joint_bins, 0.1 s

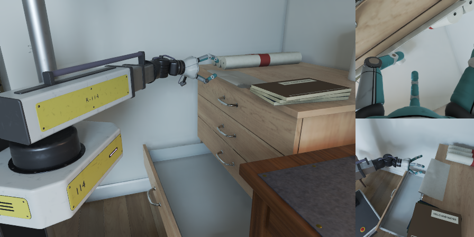R joints -77 58 58 -81 -39 54, 363 694 897, 78 62 -10, -23 43 87, 106, tips 0 -35 146, 98 57 126, -31 18 147. Torso joints 442. Camera 462 -471 1100, -20 91 -35, 98 21 -2

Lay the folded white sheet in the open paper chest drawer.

128 128 128 124 128 131 190 128 128 128 128 128 128 128 128 128 120
